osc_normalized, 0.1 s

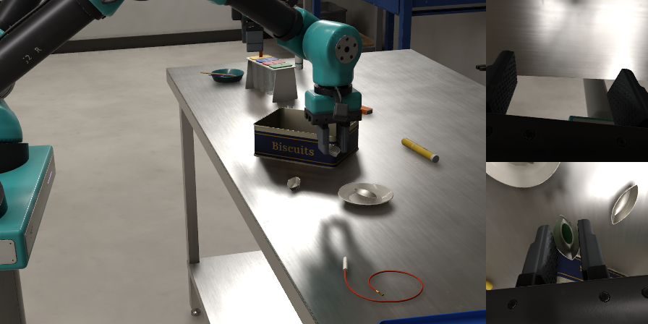R 728 -180 83, 1 0 -100, -99 -12 -1, 24. L 638 343 172, 0 0 -100, 0 -100 0, 94. Camera 425 -1591 589, 9 93 -35, 99 -10 -2

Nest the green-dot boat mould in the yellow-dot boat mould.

[-0.013, -0.117, -0.042, 0.001, 0.000, 0.109, 0.57, 0.000, 0.000, 0.000, 0.000, 0.000, 0.000, -1.00]
